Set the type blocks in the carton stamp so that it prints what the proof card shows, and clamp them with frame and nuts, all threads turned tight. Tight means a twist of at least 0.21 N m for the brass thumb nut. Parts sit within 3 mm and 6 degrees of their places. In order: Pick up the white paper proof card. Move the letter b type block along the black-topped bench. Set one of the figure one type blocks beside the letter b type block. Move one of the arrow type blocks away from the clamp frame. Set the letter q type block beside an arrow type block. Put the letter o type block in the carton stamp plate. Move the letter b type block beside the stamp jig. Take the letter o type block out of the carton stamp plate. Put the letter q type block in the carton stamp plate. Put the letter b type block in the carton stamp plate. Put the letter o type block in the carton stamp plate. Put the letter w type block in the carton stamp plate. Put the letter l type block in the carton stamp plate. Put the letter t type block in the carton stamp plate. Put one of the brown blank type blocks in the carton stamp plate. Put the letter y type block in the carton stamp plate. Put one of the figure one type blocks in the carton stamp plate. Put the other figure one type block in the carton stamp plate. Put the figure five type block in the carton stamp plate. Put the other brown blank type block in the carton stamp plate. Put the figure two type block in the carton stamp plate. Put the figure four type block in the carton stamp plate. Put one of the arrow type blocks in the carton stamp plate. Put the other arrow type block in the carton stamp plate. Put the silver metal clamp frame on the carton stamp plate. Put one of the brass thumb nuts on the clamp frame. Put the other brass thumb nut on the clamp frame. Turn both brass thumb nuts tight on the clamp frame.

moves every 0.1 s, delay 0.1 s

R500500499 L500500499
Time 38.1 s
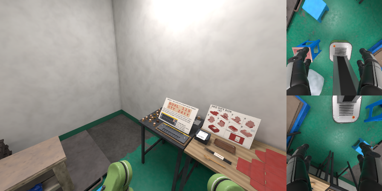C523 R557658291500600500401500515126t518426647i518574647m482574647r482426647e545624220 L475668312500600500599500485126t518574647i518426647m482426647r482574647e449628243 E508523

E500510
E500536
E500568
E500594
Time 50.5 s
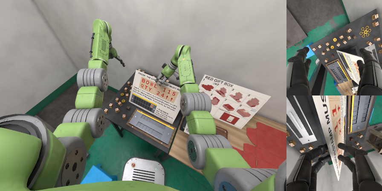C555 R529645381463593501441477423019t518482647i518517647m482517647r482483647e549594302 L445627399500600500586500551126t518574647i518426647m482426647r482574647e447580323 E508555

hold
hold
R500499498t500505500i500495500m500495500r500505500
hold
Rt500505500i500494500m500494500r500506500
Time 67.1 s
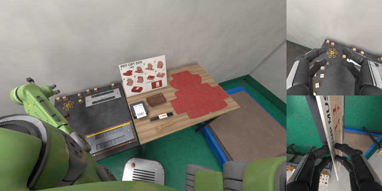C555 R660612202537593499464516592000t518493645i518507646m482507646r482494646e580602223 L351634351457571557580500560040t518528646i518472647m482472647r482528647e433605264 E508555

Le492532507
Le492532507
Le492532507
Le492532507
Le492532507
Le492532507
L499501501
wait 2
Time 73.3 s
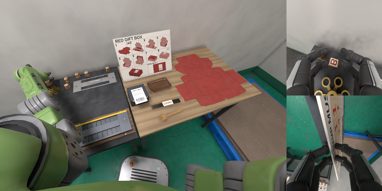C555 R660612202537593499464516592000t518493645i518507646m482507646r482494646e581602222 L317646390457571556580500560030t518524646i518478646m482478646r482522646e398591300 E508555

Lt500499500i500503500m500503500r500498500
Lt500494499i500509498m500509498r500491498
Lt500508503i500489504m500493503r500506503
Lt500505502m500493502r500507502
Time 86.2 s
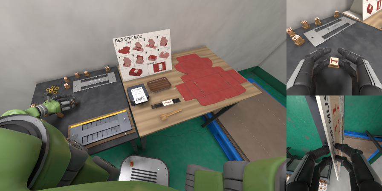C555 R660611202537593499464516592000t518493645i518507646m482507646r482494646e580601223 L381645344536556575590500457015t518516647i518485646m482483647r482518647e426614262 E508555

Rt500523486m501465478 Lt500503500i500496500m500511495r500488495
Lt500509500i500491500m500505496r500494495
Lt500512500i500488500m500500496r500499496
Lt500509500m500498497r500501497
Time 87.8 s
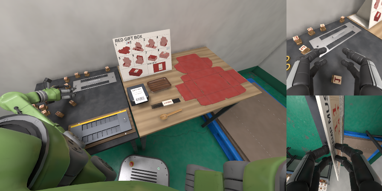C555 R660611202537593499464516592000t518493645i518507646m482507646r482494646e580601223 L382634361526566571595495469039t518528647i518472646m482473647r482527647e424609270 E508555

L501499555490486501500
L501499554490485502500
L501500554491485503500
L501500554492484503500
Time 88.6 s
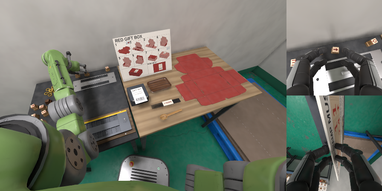C555 R660611202537593499464516592000t518493645i518507646m482507646r482494646e580601222 L383636408495583555599497514039t518528647i518472646m482473647r482527647e421593304 E508555

L500509523498493503500
L499506510500496502500
L499502501
hold
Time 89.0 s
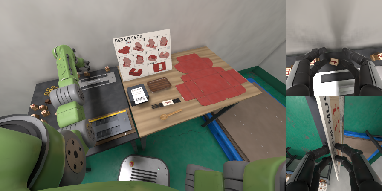C555 R660611202537593499464516592000t518493645i518507646m482507646r482494646e580601222 L383639414489584553598500520039t518528647i518472646m482473647r482527647e421590310 E508555

hold
hold
hold
hold
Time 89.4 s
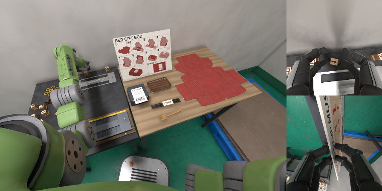C555 R660611202537593499464516592000t518493645i518507646m482507646r482494646e580601222 L383639414489584553598500520039t518528647i518472646m482473647r482527647e421590310 E508555

hold
L499499498
hold
hold
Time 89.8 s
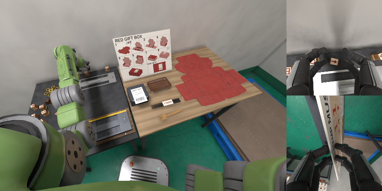C555 R660611202537593499464516592000t518493645i518507646m482507646r482494646e580601222 L383638414489584554598500520039t518528647i518472646m482473647r482527647e422590310 E508555

L499502499t500499500m500501500r500499500
L499509499500501500500i500501500
L499516499500503500500t500492498i500510498m500510498r500490498
L499516499t500497500i500502500m500502500r500498500
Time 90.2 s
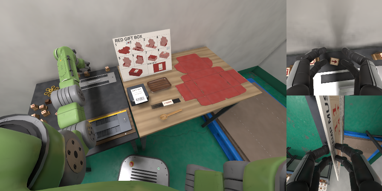C555 R660611202537593499464516592000t518493645i518507646m482507646r482494646e580601222 L383642414490584554598500518036t518526647i518474646m482475646r482525646e421592310 E508555

L499511499t500496499i500505499m500506499r500494499
L500505499t500501501i500499501m500498501r500502501
hold
Li500499501
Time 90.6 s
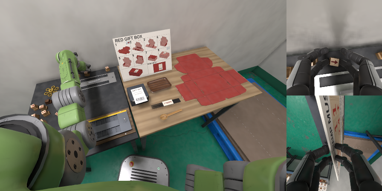C555 R660611202537593499464516592000t518493645i518507646m482507646r482494646e580601222 L383646414490584554598500518030t518523647i518477646m482477646r482523646e421593310 E508555

L499500499
Lt500497500i500503500m500503500r500497500
Lt500494500i500505500m500505500r500495500
Li500505500m500505500r500495500
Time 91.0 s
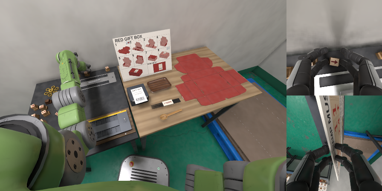C555 R660611202537593499464516592000t518493645i518507646m482507646r482494646e580601222 L383646414490584554598500518026t518521647i518479647m482479647r482521647e421593310 E508555

Lt500495500i500505500m500505500r500495500
Lt500497499i500505499m500505499r500495499
Lt500492496i500512495m500513495r500487495
L499499499t500487494i500519492m500521491r500479491
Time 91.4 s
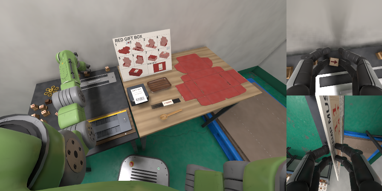C555 R660611202537593499464516592000t518493645i518507646m482507646r482494646e580601222 L383646414490584554598500518016t518516646i518484646m482481647r482519647e421593310 E508555

L499494499t500490496i500514494m500519492r500481492
L500486498t500495498i500507497m500517493r500483493
L501475495499502500500t500508504i500489505m500501500r500498500
L503467489499505499500m500502501r500498501
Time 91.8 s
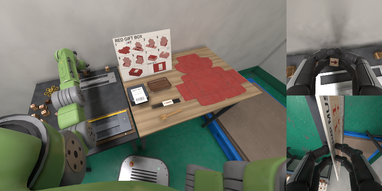C555 R660611202537593499464516592000t518493645i518507646m482507646r482494646e580601222 L384640413490584553599501517000t518509643i518494642m482482646r482518646e421591309 E508555

L508475470498512499500
L513489451496519500500r500496500
L516497442496523500500m500504500r500495499
L516499441497524499500m500505499
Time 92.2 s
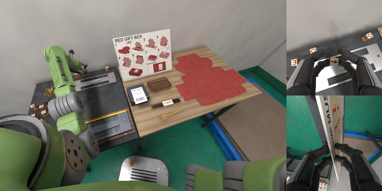C555 R660611202537593499464516592000t518493645i518507646m482507646r482494646e580601222 L389633395503586551600502492015t518515646i518485646m482481648r482519648e423594296 E508555

L517500442498524498500r500494498
L517501442499525498500m500506498
L517501442500525498500
L516502442501524497500m500507497r500493497
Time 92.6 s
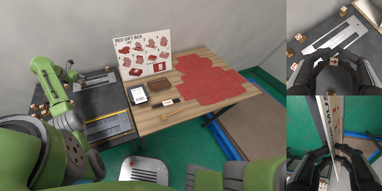C555 R660611202537593499464516592000t518493645i518507646m482507646r482494646e580601223 L397633369521586547591501458015t518516646i518484646m482482648r482518648e427597279 E508555

L514510448501522497500m500507497
L512519457502518497500
L507524475501511498500m500508497r500492497
L502525491
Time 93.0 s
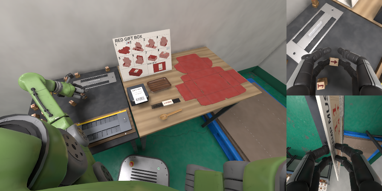C555 R660611203537593499464516592000t518493645i518507646m482507646r482494646e580601223 L402639352534584543577501437015t518516646i518484646m482482647r482518647e431603269 E508555

L500520499m500509497
L499513500r500491497
L499506500
L499502499
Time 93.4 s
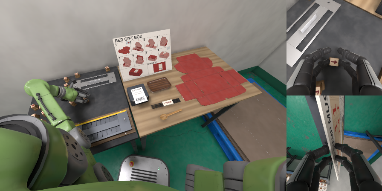C555 R660611202537593499464516592000t518493645i518507646m482507646r482494646e580601223 L402645351535584542577500436015t518516646i518484646m482482647r482518647e431606269 E508555

Lm500510496r500490497
hold
Lm500511496r500489497
hold
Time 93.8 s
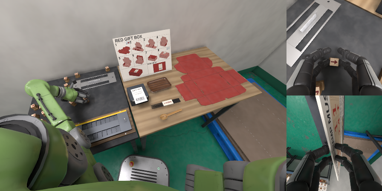C555 R660611202537593499464516592000t518493645i518507646m482507646r482494646e580601223 L402645351535584542577500436015t518516646i518484646m482483647r482518647e431606269 E508555

hold
Lt500506500i500494500m500505497r500494497
Lt500512500i500489500m500498498r500501497
Li500489500m500496498r500503497
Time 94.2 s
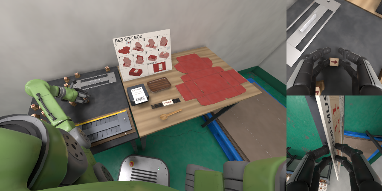C555 R660611202537593499464516592000t518493645i518507646m482507646r482494646e580601223 L402645351535584542577500436024t518521647i518480646m482482646r482518646e431606269 E508555

Lm500495499r500505498
Lm500494499r500506499
Lm500494501r500506501
Lm500495502r500505502
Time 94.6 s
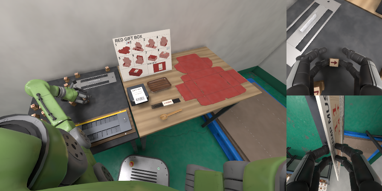C555 R660611202537593499464516592000t518493645i518507646m482507646r482494646e580601223 L402645351535584542577500436038t518527646i518473646m482477645r482523644e431606269 E508555

hold
L499495500
L499485500e498497502
L501478506499498500500e497498506
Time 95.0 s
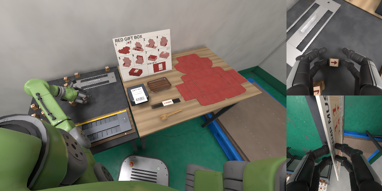C555 R660611202537593499464516592000t518493645i518507646m482507646r482494646e580601223 L402642351535584542577500436039t518527646i518473646m482472647r482527646e431605269 E508555

L504477518498493500500
L507482533497486501500
L511491548496480502500
L514498557496476502500
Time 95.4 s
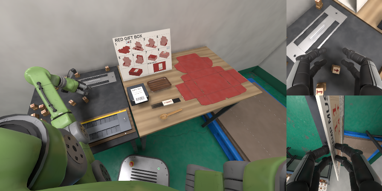C555 R660610202537593499464516592000t518493645i518507646m482507646r482494646e580600223 L406634365525587543588499452039t518528646i518473646m482472647r482527646e431602277 E508555

L515500559498475502500
L515500559500475502500
L514500559501475502500
L514500558502474502500
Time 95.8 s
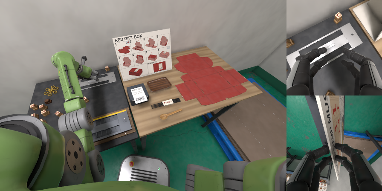C555 R660610202537593499464516592000t518493645i518507646m482507646r482494646e580600222 L412634391506588546599499487039t518528646i518473646m482472647r482527646e433598292 E508555

L515501558504474502500
L515501558505475502500
L514503556506476502500
L512505548507479502500
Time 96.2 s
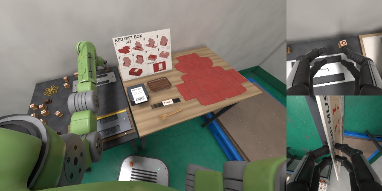C555 R660610202537593499464516592000t518493645i518507646m482507646r482494646e580600222 L419635416487586549597501525039t518528646i518473646m482472647r482527646e439591310 E508555

L509507535506485501500
L504506521505491501500
L500503508
hold
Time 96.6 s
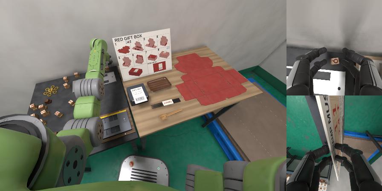C555 R660610202537593499464516592000t518493645i518507646m482507646r482494646e580600222 L422637427478583551592500540039t518528646i518473646m482472647r482527646e442588318 E508555

hold
hold
hold
hold
L500509500t500498500i500502500m500502500r500498500
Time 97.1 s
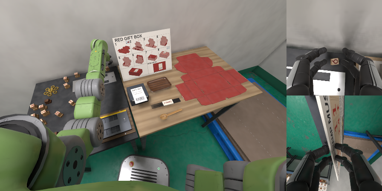C555 R660610202537593499464516592000t518493645i518507646m482507646r482494646e580600222 L421638427478583551592500539039t518528646i518473646m482472647r482527646e442588318 E508555

L501517501i500504499m500504499r500496499
L500517500t500488497i500517495m500517495r500483495
L499512499t500499500i500501500m500501500r500499500
Lt500491498i500512497m500513497r500488497
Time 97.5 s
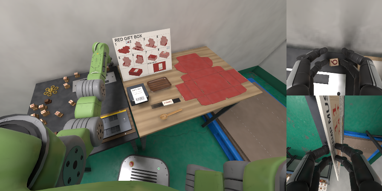C555 R660610202537593499464516592000t518493645i518507646m482507646r482494646e580600222 L422644427478583551592500539024t518521645i518481644m482481644r482519644e442591318 E508555

L499502499t500504502i500494503m500495503r500506503
Lm500496502r500504502
Lm500494501r500506502
Lt500498500i500501500m500502500r500499500
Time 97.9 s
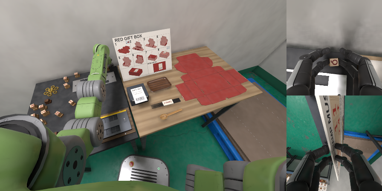C555 R660610202537593499464516592000t518493645i518507646m482507646r482494646e580600222 L422645427478583551592500539028t518523647i518479646m482478647r482522647e442591318 E508555

Lt500495500i500505500m500505500r500495500
Lt500494500m500505500
Lt500495500i500504500m500505500r500495500
Lt500498499i500503499m500504499r500497499
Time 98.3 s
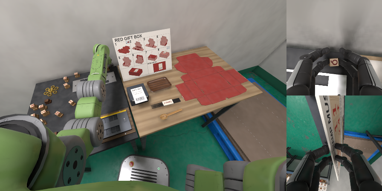C555 R660610202537593499464516592000t518493645i518507646m482507646r482494646e580600222 L422645427478583551592500539020t518518647i518482647m482481647r482520647e442591318 E508555

Lt500493497i500511496m500512496r500488496
L499499499t500488494i500518492m500520491r500480491
L499494499
L499486498t500494497i500509496r500482492
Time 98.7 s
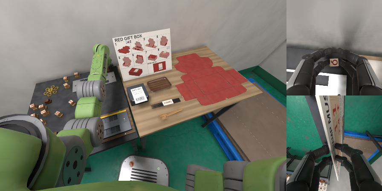C555 R660610202537593499464516592000t518493645i518507646m482507646r482494646e580600222 L422644427478583551592500539000t518509643i518494642m482483646r482518646e442591318 E508555

L498474495499502500500t500501501i500500501m500514495r500487496
L498467488498506499500t500508503i500490504m500503499r500497499
L498476471496514499500
L498490455494522499500t500506503i500490504m500501500r500498500
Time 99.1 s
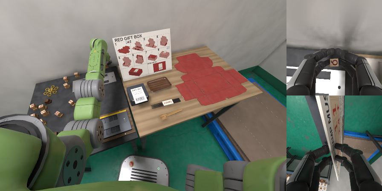C555 R660610202537593499464516592000t518493645i518507646m482507646r482494646e580600222 L422633423482584551594500533004t518512644i518492643m482482646r482518646e441589313 E508555

L497497449493526499500m500502501r500497501
L497499448494527499500m500503500r500496500
L498501448496527498500m500504500r500495500
L498501448497528498500m500505499r500495499
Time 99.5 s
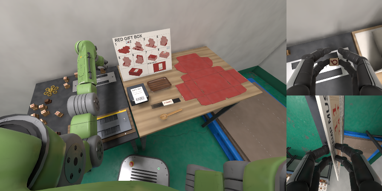C555 R660610202537593499464516592000t518493645i518507646m482507646r482494646e580600222 L422632402501588548600502495016t518516646i518484646m482481647r482518647e437595296 E508555

L498501449499528497500r500495499
L498501448500528497500m500506498r500494498
L497501448501527497500
L497502448503527496500m500507498
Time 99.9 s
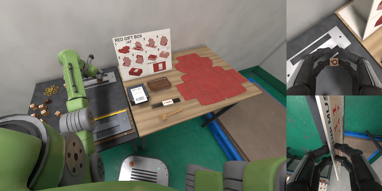C555 R660610202537593499464516592000t518493645i518507646m482507646r482494646e580600222 L422632379522587544590500456016t518516646i518484646m482481648r482518648e435598281 E508555

L498509452504525496500m500507498r500493498
L498517459504522497500m500508498
L499524475502514498500
L499526491m500508497r500492497
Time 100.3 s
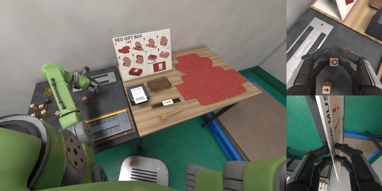C555 R660610202537593499464516592000t518493645i518507646m482507646r482494646e580600223 L421636361539583539570501429016t518516646i518484646m482482648r482518647e435604272 E508555

L499521498m500509497
L499513500
L499506499m500509497r500491497
L499502499m500510496
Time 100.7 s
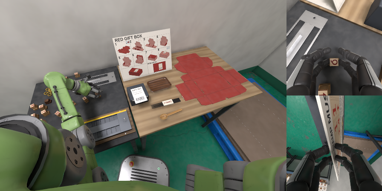C555 R660610202537593499464516592000t518493645i518507646m482507646r482494646e580600222 L422644359541583538569500427016t518516646i518484646m482482647r482518647e435606271 E508555

hold
Lr500490496
Lt500502500i500498500m500508496r500492496
Lt500508500i500492500m500502497r500498497
